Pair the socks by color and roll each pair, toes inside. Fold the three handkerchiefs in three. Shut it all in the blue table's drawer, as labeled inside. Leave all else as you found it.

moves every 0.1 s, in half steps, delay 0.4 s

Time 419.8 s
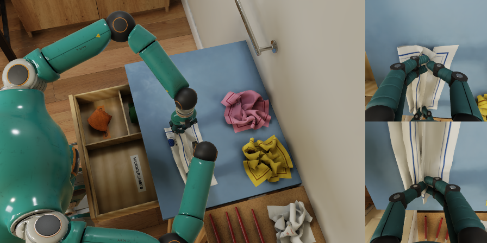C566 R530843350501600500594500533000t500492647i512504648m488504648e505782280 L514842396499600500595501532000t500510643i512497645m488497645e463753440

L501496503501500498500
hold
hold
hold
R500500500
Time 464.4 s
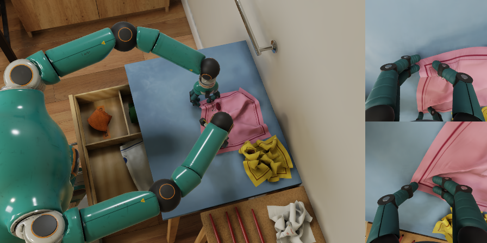C566 R544849377500600500573501569025t500477646i512519647m488520647e499783318 L535848426502600500600499509021t500520645i512482647m488481646e465767441

R496504495t500505500i500494500m500495500 L494504499t500496500i500505500m500503500
R496504495t500505500i500494500m500495500 L494502499t500496500i500505500m500503500
R496504495t500505500i500494500m500495500 L494502499t500496500i500505500m500503501
R496504495t500505500i500494500m500495500 L493502501t500496500i500505500m500503501
R496504495t500505500i500494500m500495500 Lt500496500i500505500m500503500
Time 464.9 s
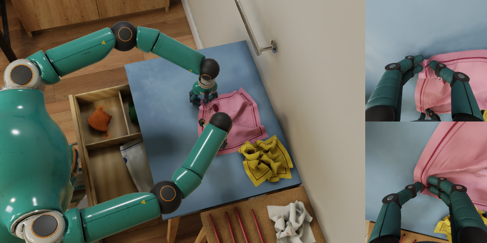C566 R543849376500600500573500569011t500484645i512511647m488513647e500783316 L534848426500600500600500509010t500515645i512488646m488487646e465767441

R496504495t500505500m500495500 L496502500t500496500i500505500m500504500
R497504496t500505500m500495500 Lt500496500i500505500
R497506496t500506500i500498499m500495500 Lt500495500m500504501
Rt500504498i500494498m500496498 Lt500499499m500505500
Rt500508496i500491496m500492496 Lt500499499m500506500
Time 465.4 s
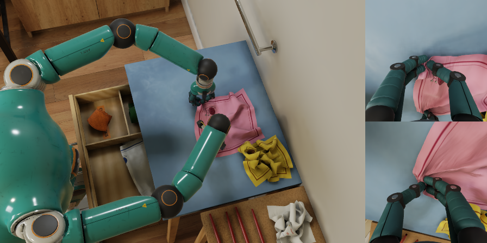C566 R541849375500600500573500569000t500491646i512503647m488506647e501783313 L532848426500600500600500509000t500509645i512496647m488492646e463766443

Rt500511494i500489495m500489495 Lt500496498i500504498m500503499
Rm500490496 L500506500t500491497i500506497m500503498
Rt500511495 Lt500488495i500508496m500505496e502496496
Lt500488495i500509496m500507497
Lm500507497
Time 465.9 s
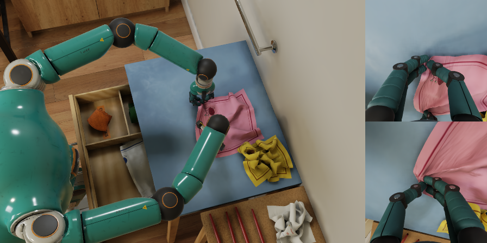C566 R541849374500600500573500569000t500493646i512503648m488505647e501783312 L532848426500600500600500509000t500510646i512498648m488496647e463766443

hold
R500504500
R496502498500502500500 L496500500
R494498499501504498500 L493496501500498500500
R490490497503506499500 L489486499
R487480495503508499500e508484477 L486478497499498497500
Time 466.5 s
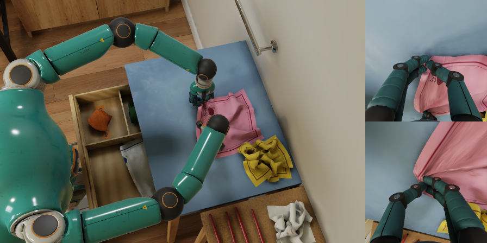C566 R541849374500600500573500569000t500493646i512503647m488505647e501783312 L532848426500600500600500509000t500508646i512498647m488495647e463765442

R485476494502508496500 L482474495500498496500
R485476494502510496500 L482476495501496494500
R486478492504510497500 L483478493501496494500
R487476491505510496500 L483476493501496494500
R485476490505512496500 L481476492500496496500
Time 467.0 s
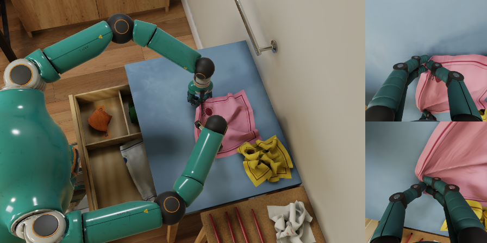C566 R538846374501600501576498565000t500493646i512502647m488504648e503781307 L529844426501600500599499510000t500508646i512498647m488495647e460760446

R484476491504512497500 L482476490500496496500
R488480493502510496500 L484478491500498496500
R492482493502508496500 L488482493500498496500
R494486494501506498500 L489488494
R496492495501504498500 L493492496501498498500
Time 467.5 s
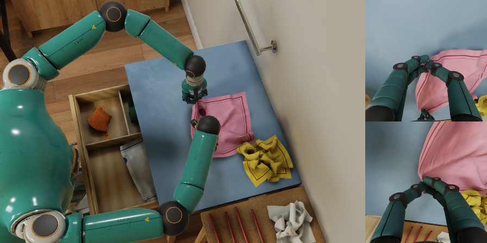C566 R535840371506600504582493557000t500493646i512502647m488504648e505778299 L524838424507600501599493514000t500508646i512498647m488495647e456753451

R496496498
hold
L500500500
hold
hold
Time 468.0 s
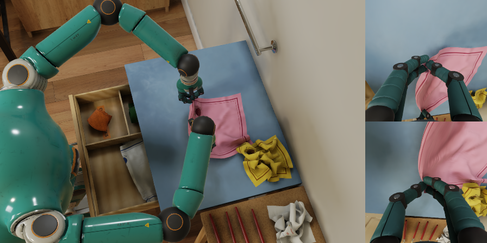C566 R533836370509599505585490552000t500493646i512502647m488504648e505777296 L521834422510599502598490516000t500508646i512498647m488495647e453750453

hold
R494502499500502500500 L494500499
R487502495500504500500 L483500498
R475500491500506500500 L473500495500498500500
R468500487500506500500 L465500492
R465500485500508500500 L462500491500498500500
R462500486500508500500 L460500490500496500500
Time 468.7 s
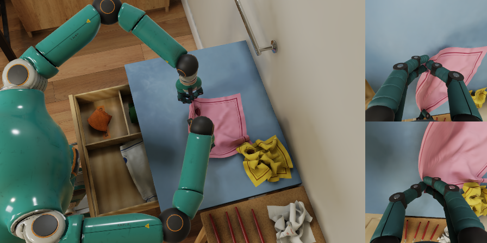C566 R531836370509599505586490551000t500493646i512502647m488504648e505777295 L520834422510599502598490516000t500508646i512498647m488495647e452750454

R462500486499508502500 L460498490e480482512
R463502484499508502500e501496485 L458500489500498500500e481482510
R463504484499508502500 L459502487499498502500
R463504484499506502500 L459504487
R463508484499504502500 L461508488499498502500
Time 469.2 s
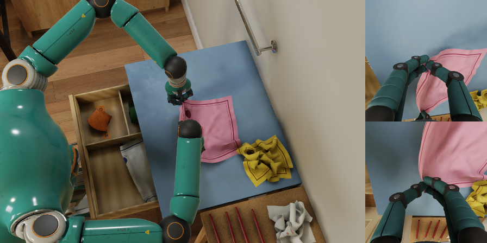C566 R522836366510599505589489544000t500493646i512502647m488504648e506777290 L509834420510599502598490519000t500508646i512498647m488495647e447746457

R464510487499504502500 L462512486
R465512485499506502500 L462514486
R465514485499506502500 L462516486499498502500
R465516485499506502500 L462516486
R467516486499504502500 L462516486501498503500
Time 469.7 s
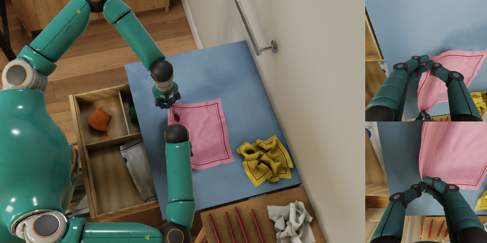C566 R512837363509600504591490540000t500493646i512502647m488504648e506778286 L499835417509600502597490520000t500508646i512498647m488495647e444745460

R467516486499504502500 L462516486e497494501
R468518487499504502500 L464518487499498502500
R472518489 L469516490
R475516491499502502500e498504495 L473516492499498502500
R481514494 L481512494
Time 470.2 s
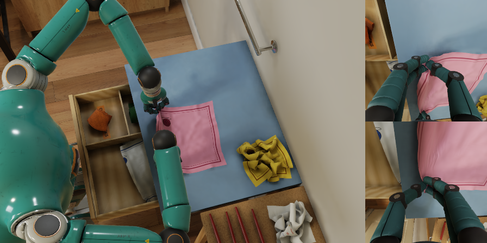C566 R502841359508600503593492535000t500493646i512502647m488504648e505781283 L488840413508600502597492522000t500508646i512498647m488495647e442745461

R489510496501502503500 L487508495499500502500
R495506497 L494506499
L498502499
hold
hold
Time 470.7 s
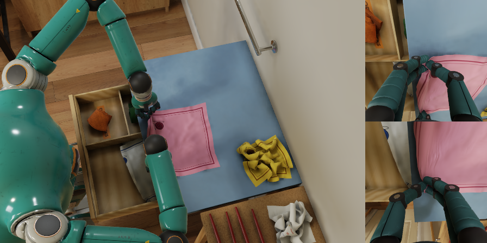C566 R496845357507600502594493533000t500493646i512502647m488504648e505783282 L481844410507600502597493523000t500508646i512498647m488495647e442746462

R498498499t500508496i500494497m500494497 L498500499t500492497i500505497m500504498
R496498498t500495499i500507499m500506499 L496498500t500504499i500492499m500493500
R496496498499500502500t500481500i500519500m500520500 L496498500501500503500t500518500i500478500m500480500
R495496497t500477500i500525500m500520500 L496498500t500523500i500479500m500478500
R495498497499500502500t500482500i500522500m500520500 L496498500499500502500i500479500m500482500
R495498497i500513500 L494498499i500488500
R494498499499500502500 L494498499499500502500
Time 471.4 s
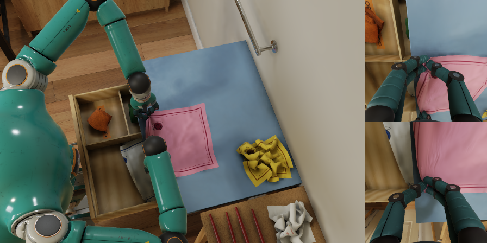C566 R495845356506600502594494533005t500487645i512508647m488510647e505783282 L480844410506600502597494523006t500513645i512491647m488489646e442746462

R496496500i500502500m500502500 L494498499i500498500
R496496498499500502500 L496498500499500502500
R495498497 L496498500
R496500498499500502500
hold
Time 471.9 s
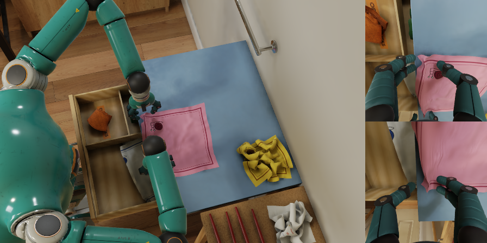C566 R494845356504600501594495533043t500469645i512529647m488529647e505783281 L479843410504600501597495523042t500531645i512471647m488471647e441746462

hold
R502492501 L502490501501500503500
R504480502 L504480500
R508470502499502502500 L509470500499500502500
R512468502 L515466501499500502500
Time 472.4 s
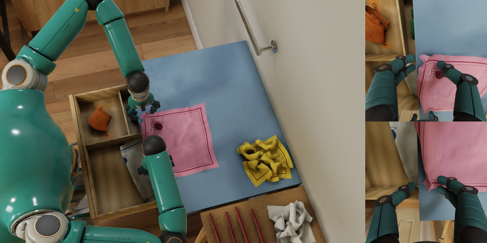C566 R493844355503600501594497533043t500469645i512530647m488529647e505783282 L478843410504600501597496523043t500531645i512471647m488471647e441745462

R518472505499502502500 L524472502
R524480506499504502500 L533484502499502502500
R532488508499504502500 L540490502
R539490512499504502500 L546492503501502503500
R543492512502504501500 L553494504e524500481
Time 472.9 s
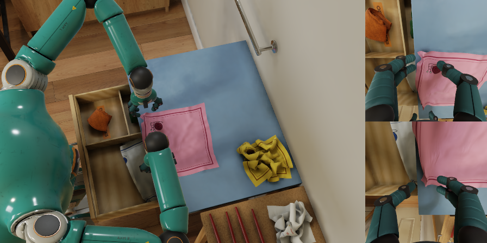C566 R495838356502600501595498532043t500469645i512530647m488529647e505780282 L480836410502600501597498523043t500531645i512471647m488471647e440743462

R547494514502504501500 L554496505e525502479
R546498512500504500500 L552498506499500502500e524506481
R543500512500504500500 L547502505499502502500
R542502511500504500500 L548506504
R540508510500504500500 L548508504
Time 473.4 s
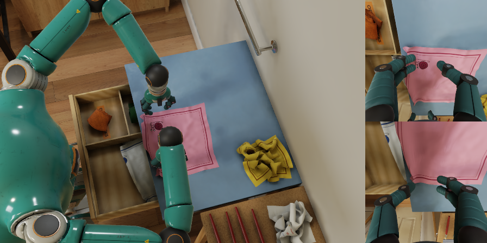C566 R506834359500600500596500528043t500469645i512530647m488529647e506778284 L494834411500600501598500522043t500531645i512471647m488471647e446743457

R540512510500504500500 L545512504
R537516511500504500500 L543514505
R534516509499504497500 L541514504501502498500
R529516509501504498500 L535514503
R521512507 L524512502
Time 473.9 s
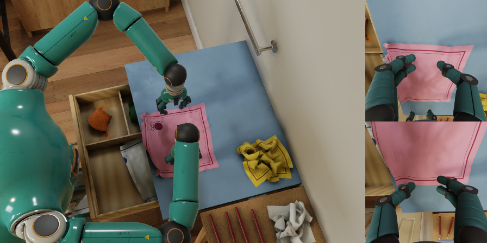C566 R518836362499600500597501524043t500469645i512530647m488529647e506778288 L507835412499600500598501521043t500531645i512471647m488471647e453748452

R514508503500502500500 L515510501500500500500
R506504501 L509504500
R502502501
hold
hold
